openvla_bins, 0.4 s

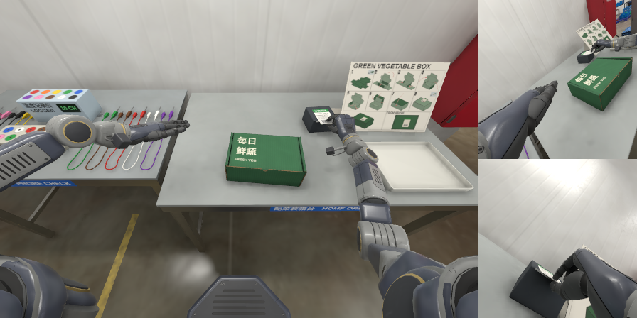R 402 -162 801, -8 -27 96, -5 -96 -27, 0, tips 15 41 125, 16 57 126, 6 43 74, -10 40 66, -22 39 60. L -212 -26 563, 32 57 76, -46 79 -40, 29, tips 55 -104 74, 26 -141 100, 4 -154 102, -18 -145 97, -40 -123 85. Base. Head 0 50. Camera 588, 0 -64 -77

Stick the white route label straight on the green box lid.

128 125 126 128 128 128 0 128 134 126 129 122 126 128 128 125 128 128 125 128 129 126 128 128 128 128 128 128 76 128 128 128 128 128 128 128 128 128 128 128 128 128 128 128 128 128 128 128 128
